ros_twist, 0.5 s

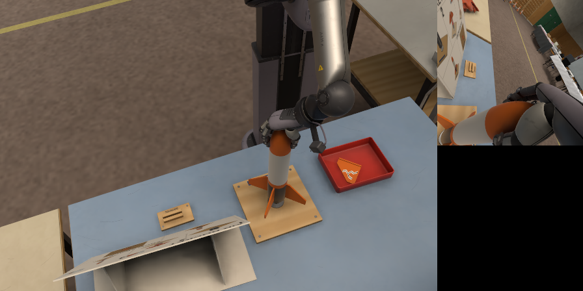R 492 -235 1060, 0 -1 -100, -60 -80 0, 41, tips 5 11 104, 20 63 106, 5 67 105, -11 60 102. Base. Camera 994 -426 1780, -60 6 -80, 21 97 -8

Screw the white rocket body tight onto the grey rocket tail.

twist: {linear: {x: -0.001, y: 0.000, z: 0.000}, angular: {x: 0.00, y: 0.00, z: -0.16}}
gripper: {position: 0.026}
thumb: {thumb_x: 0.012, thumb_y: 0.002, thumb_z: -0.004}
index: {index_x: -0.001, index_y: -0.002, index_z: -0.001}
middle: {middle_x: 0.000, middle_y: -0.002, middle_z: -0.002}
ring: {ring_x: 0.000, ring_y: 0.000, ring_z: 0.000}
cmd_vel: {linear: {x: 0.000, y: 0.000}, angular: {z: 0.000}}
